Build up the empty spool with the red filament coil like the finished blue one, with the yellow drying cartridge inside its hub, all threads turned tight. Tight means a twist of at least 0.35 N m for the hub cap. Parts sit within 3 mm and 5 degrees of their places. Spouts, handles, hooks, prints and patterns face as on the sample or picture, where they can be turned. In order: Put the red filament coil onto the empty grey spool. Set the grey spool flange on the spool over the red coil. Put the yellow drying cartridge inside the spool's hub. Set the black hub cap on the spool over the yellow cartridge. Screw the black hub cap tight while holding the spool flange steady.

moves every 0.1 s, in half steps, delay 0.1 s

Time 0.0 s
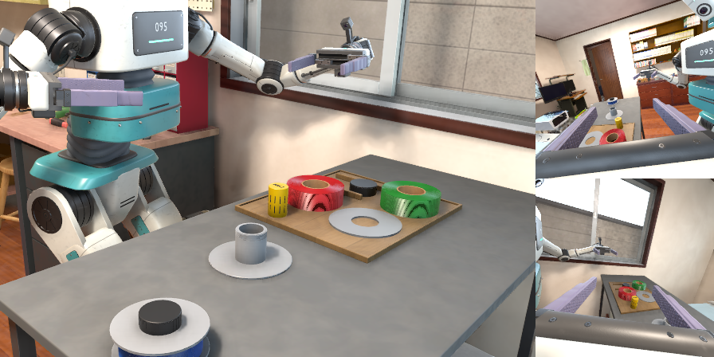C519 R442548502589507545545498411128e343585522 L531545583447507415415506553128e507566678

hold
Le502490510
Le506476522
Le507466529
Le507462529
Le506462526
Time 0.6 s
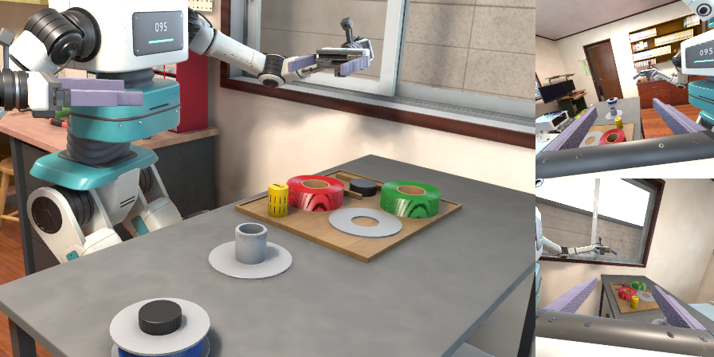C519 R442548502589507545545498411128e343585522 L531545583447507415415506553128e508562682

Le506462522
Le505462519
Le506462518
Le504462517
Le506462511
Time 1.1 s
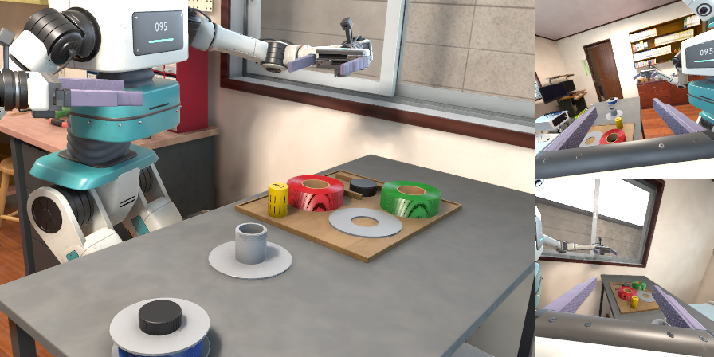C519 R442548502589507545545498411128e343585522 L531545583447507415415506553128e510551688

hold
hold
hold
B500500498
B502500490
B505500478
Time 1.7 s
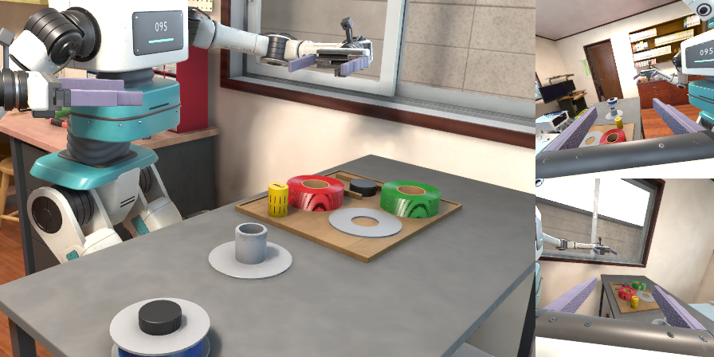C519 R441548502589507545545498411128e343585522 L531545583447507415416506553128e510546689

B508500466
L499500497 B510500455
R498500499 L499500497 B512499446
B513499438
B515499431
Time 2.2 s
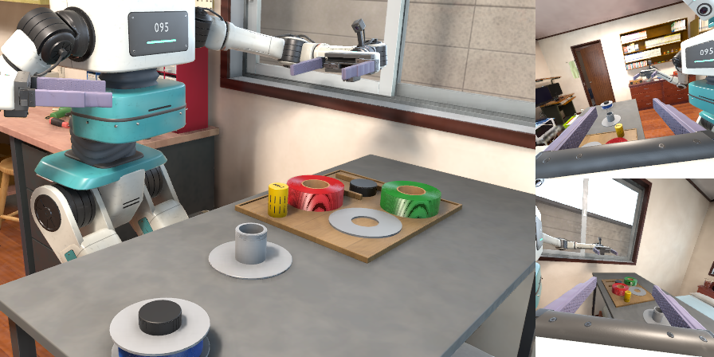C519 R430548496595507532532498405128e336585529 L530545563436507424424506565128e525546671

R498500499 B516499427
L501500498 B517499425
B516499424
B516499425
B515499428
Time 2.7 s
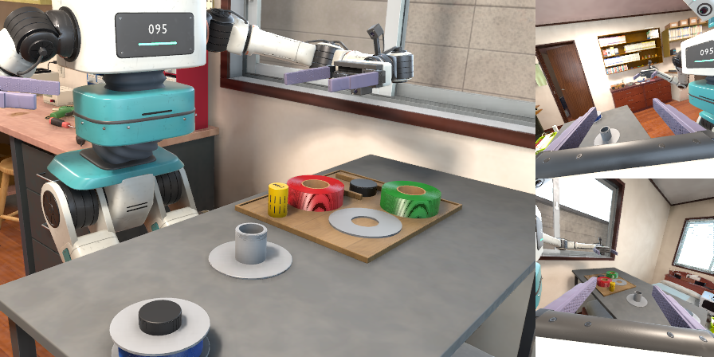C519 R406548489600507504505498400128e325585547 L521545525417507445445506583128e545546631

L500500500500500500500 B514499434
B513499442
R502500501 B511499450
L502500501 B509500460
B506500471
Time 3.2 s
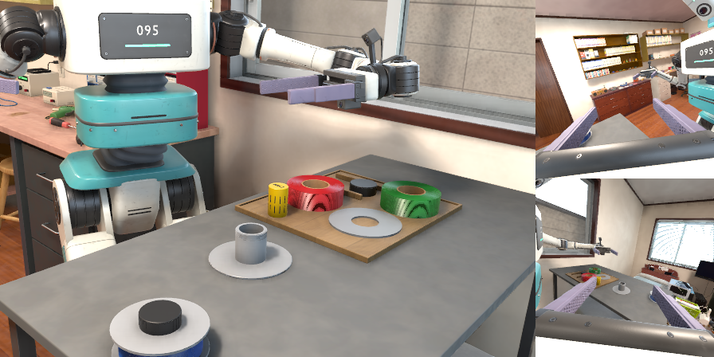C519 R384548488598507480480498402128e319585564 L504545496406507466467505594128e553546592

B504500483
R503500499 L503500503
hold
hold
hold
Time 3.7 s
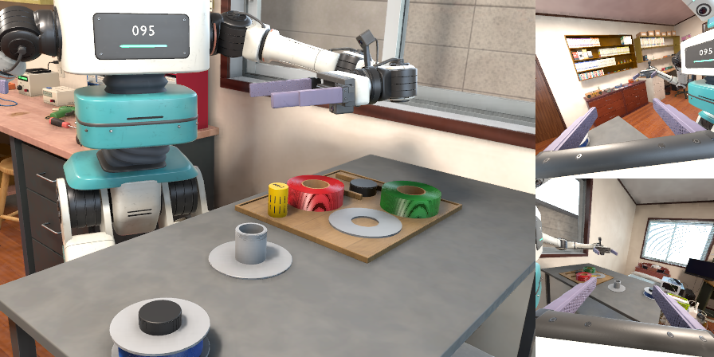C519 R379548488597507475475498403128e318585568 L500545490404507472472506596128e554546583

hold
R518506494501498503481 L507508509503496497500
R537514485500494506500 L515518521507490494500
R560520477501490509500 L524530536510484491500
R578528470500486511500 L530538547512478488500
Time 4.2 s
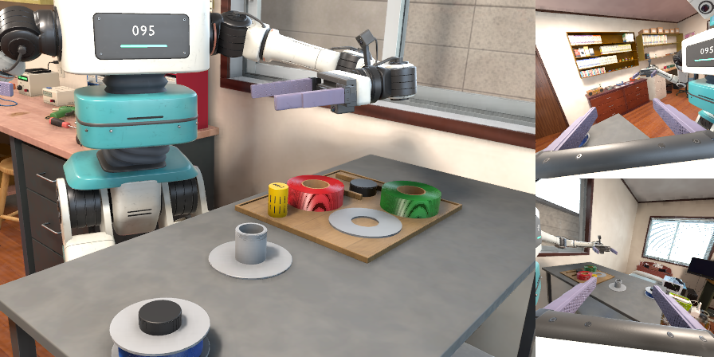C519 R383550487597509477477498403127e317584566 L501547492406510468468504595128e555546588

R588532468500484515500 L536544554515476485500
R591532465500486515500 L537546557515474485500
R592534463500486515500 L537548557515474485500
R591534465500484515500 L539546558516476483500
R591532465500486515500 L539546558517476485500
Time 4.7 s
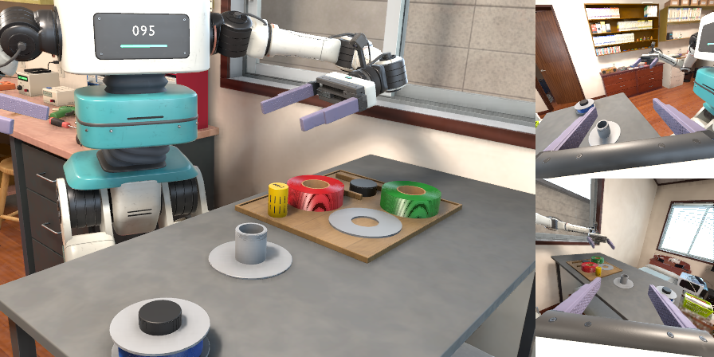C519 R407558478597521492492496400109e311578544 L510559507418527450447498585128e557538615

R587532463501486513500 L539546558517476485500
R582532465501488513500 L538544555515476485500
R579530466499488513500e557502411 L535540552514478487500
R582528465499488513500e582520415 L536542554514478487500
R587532463500486515500e596518417 L540546558515476485500
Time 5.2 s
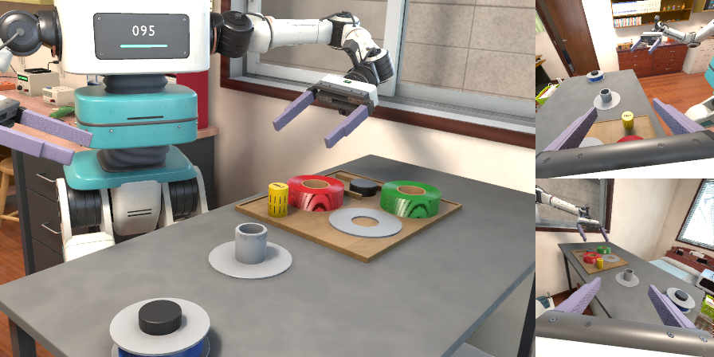C519 R430567469594534506507497400109e318570516 L521571522437546438428495570128e552526636

R591534465500486515500 L542546561515474485500
R593534465500484515500 L540548560517474485500e461458546
R586536467500486515500 L536548554517476485500e466464535
R575540471499488513500 L531548546514480487500e473470528
R554540480499492508500 L521542533511484489500e485478511
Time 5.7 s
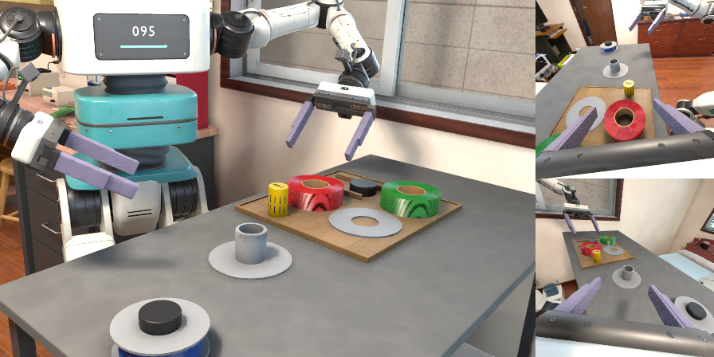C519 R454576459587546519522499402109e345572495 L532584537460563433413498550128e541514650

R531534489500496504500 L512534514507490494500e498490499
R513524495 L504524502e505498493
R505514498 L499514497
R501510498 L499506497
hold
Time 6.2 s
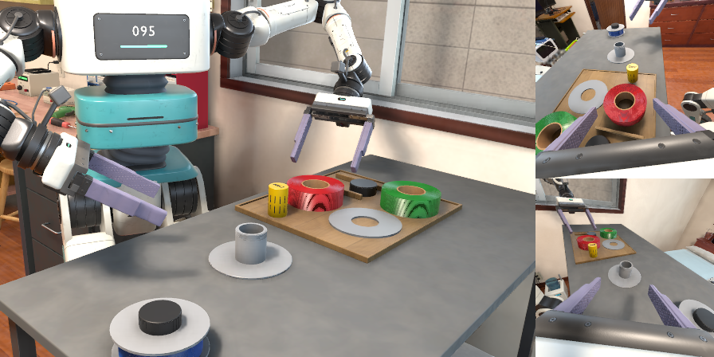C519 R462584456584550523526500404109e355572492 L535592542469568434409500542128e540511651

R500500500
hold
hold
L497508492
L490522478
L485532470
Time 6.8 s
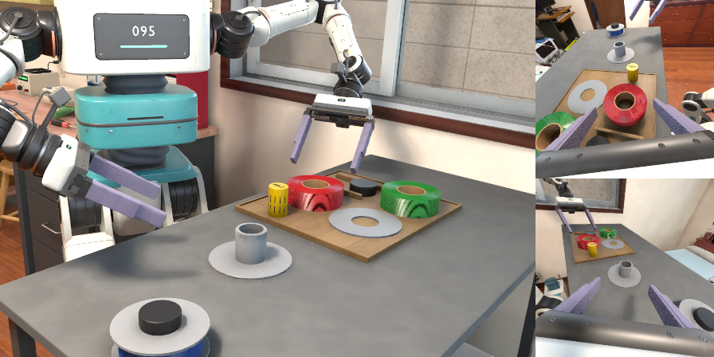C519 R462585456584550523526500403109e355572492 L534593541469568434409500542128e541512650

L484538465
L485534468
L488528473
L491520481
L495512487
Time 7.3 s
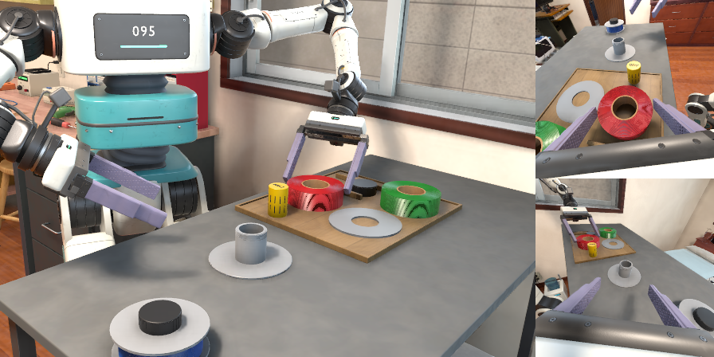C519 R462585456584550523526500403109e355572492 L530602532469568434409499542128e548518642

L496506494
hold
L500500500
L502500501500500500486
hold
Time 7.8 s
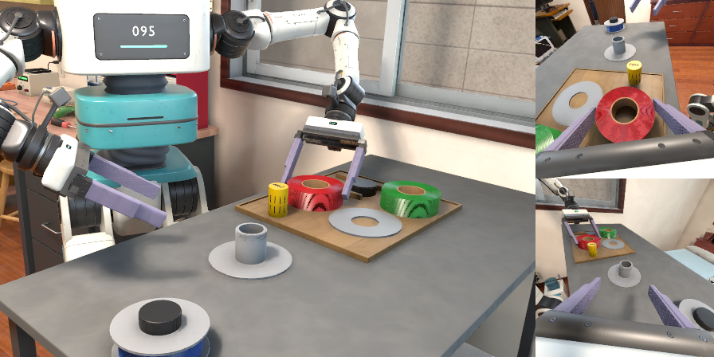C519 R462585456584550523526500403109e355572492 L529604531469568434409500542128e549520640

L500500500
hold
hold
hold
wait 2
L500482500
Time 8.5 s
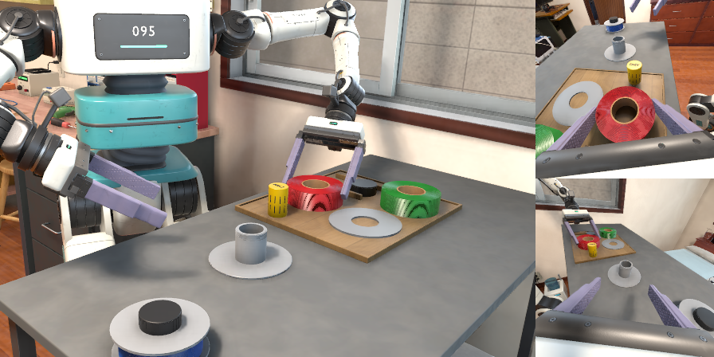C519 R462585456584550523526500403109e355572492 L529604531469568434409500542122e549520640

L500458500
L499428497
L494410489498498499500
L480422459498494499500
L465450429500490500500
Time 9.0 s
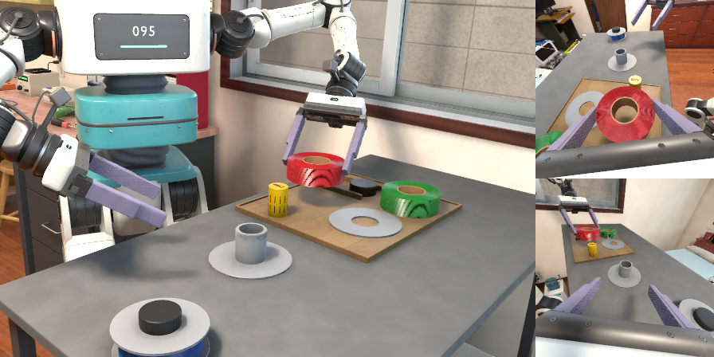C519 R462585456584550523526500403109e355572492 L529588529470569434409500541122e546514643

L455476411499488502500
L454486403497486501500
L455486401497484501500e533646406
L458486400497484501500e516634385
L456488399497486501500e501606370
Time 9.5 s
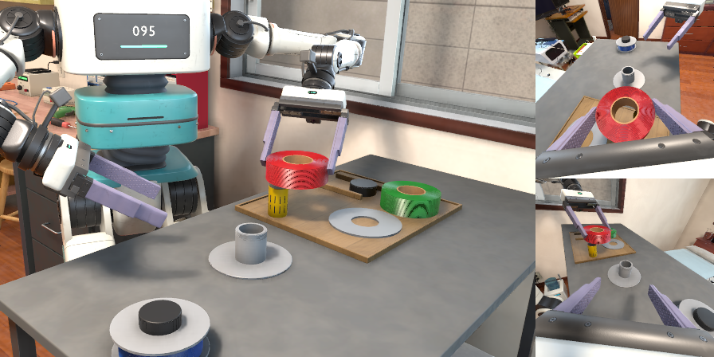C519 R462585456584550523526500403109e355572492 L517583504479569431404500530122e555538625

L454490403497486501500
L454490403497486501500
L454490404500486500500
L454492404500486500500
L456496410498486499500
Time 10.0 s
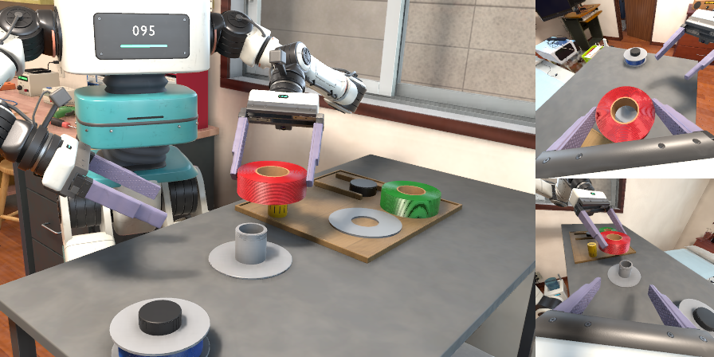C519 R462585456584550523526500403109e355572492 L504581477488569429401500516122e551560589

L466514427498490499500
L476530449497494501500
L489538476
L496534494500500500500
L502524501
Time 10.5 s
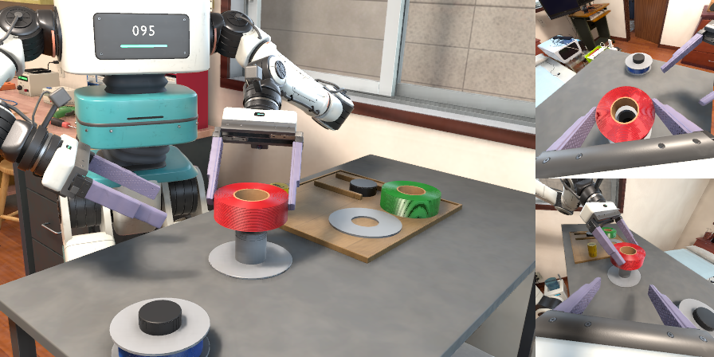C519 R462585456584550523526500403109e355572492 L497587463493568427400500509122e541566570

L500512500
hold
L499500502
hold
hold
L502506501
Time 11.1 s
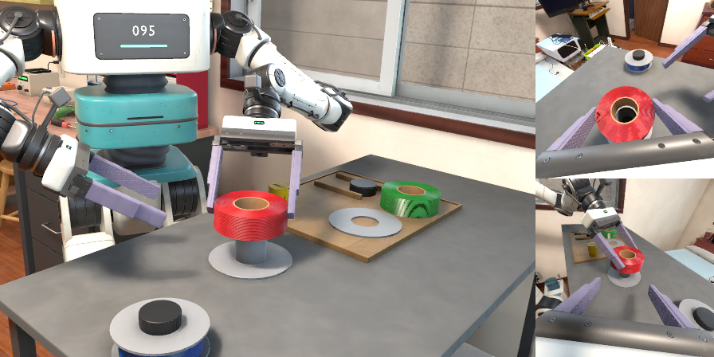C519 R462585456584550523526500403109e355572492 L497590463493569428400500509122e540567571

L504516502
L502526501
L500534500
L499542502
L499542502
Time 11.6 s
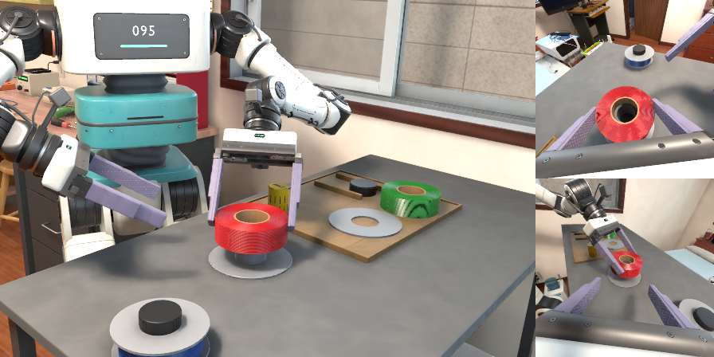C519 R462585456584550523526500403109e355572492 L498597462493569427400500509122e540570573

L501534503
L500524500
L500514500
L500506500
L499502502
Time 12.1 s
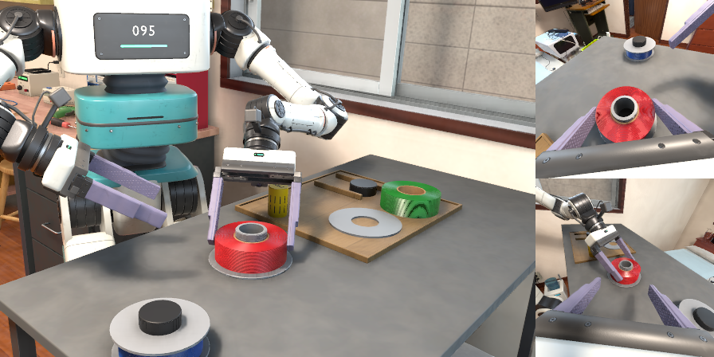C519 R462585456584550523526500403109e355572492 L498604463493569428400500509122e539573575

hold
hold
hold
L500500500500500500510
hold
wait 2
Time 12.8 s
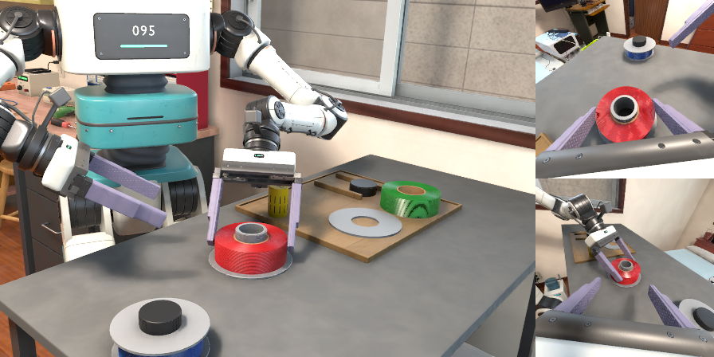C519 R462585456584550523526500403109e355572492 L498604463493568427400500509128e538573576

L500492504
L501476509
L505454519
L512432533500498500500
L528432547500494500460
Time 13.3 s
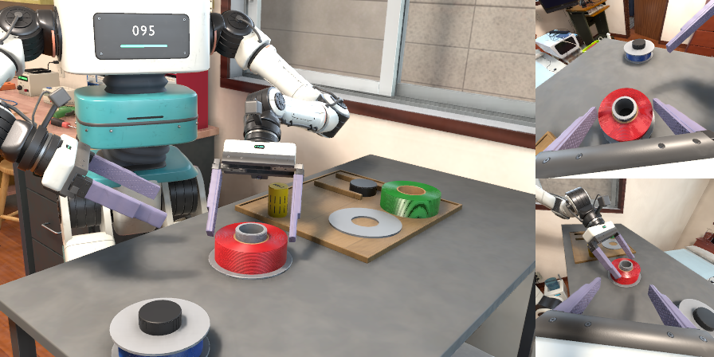C519 R462585456584550523526500403109e355572492 L498599465493568427400500509128e540571576

L550456560498490499460
L569482568498488499460e543470583
L576500571497488501500
L580506568497486501460
L580510568498486499462
